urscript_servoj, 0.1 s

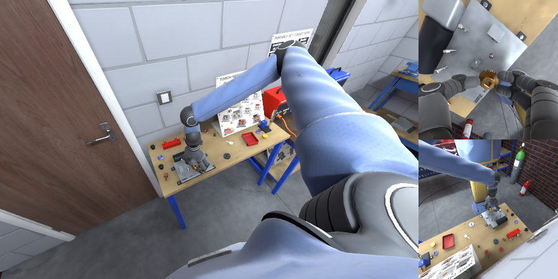R joints 95 39 -121 120 -62 -11 -48, 610 -188 70, 2 1 -100, -82 -58 -3, 31, tips 0 -28 160, 15 25 160, -15 26 160. Torso joints 819. Base. Camera 129 -42 816, 62 -30 -72, -44 -90 0
servoj([1.6580, 0.6770, -2.1180, 2.0861, -1.0879, -0.1970, -0.8387])
rq_move(204)
set_thumb([0.000, -0.028, 0.160])
set_index([0.015, 0.025, 0.160])
set_middle([-0.015, 0.026, 0.160])
set_torso([0.819])
set_base([0.000, 0.000, 0.0000])

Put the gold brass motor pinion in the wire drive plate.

servoj([1.6447, 0.6746, -2.1204, 2.0796, -1.0800, -0.2099, -0.8446])
rq_move(229)
set_thumb([0.000, -0.011, 0.151])
set_index([0.015, 0.010, 0.153])
set_middle([-0.015, 0.011, 0.154])
set_base([0.000, 0.000, -0.0002])
